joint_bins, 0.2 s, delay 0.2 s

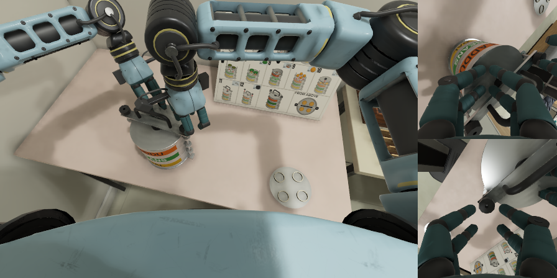R joints 95 10 -85 104 -84 95 -116, 351 48 212, 0 0 -100, 87 50 0, 34, tips 18 -25 131, 19 25 131, -19 24 131, -19 -24 131. L joints 93 47 -98 93 -57 89 -99, 420 149 175, -41 -32 -85, -68 -51 52, 4, tips 19 10 131, 19 -10 131, -19 -10 131, -19 10 131. Torso joints 675. Base. Head 0 63. Camera 116 1 575, 45 0 -89, 0 -100 0

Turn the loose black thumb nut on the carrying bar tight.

128 128 128 128 128 128 128 76 128 128 128 128 128 128 128 128 128 128 128 128 128 128 128 128 128 128 128 15 128 128 128 128 128 128 128 128 128 128 128 128 128 128 128 128 128 128
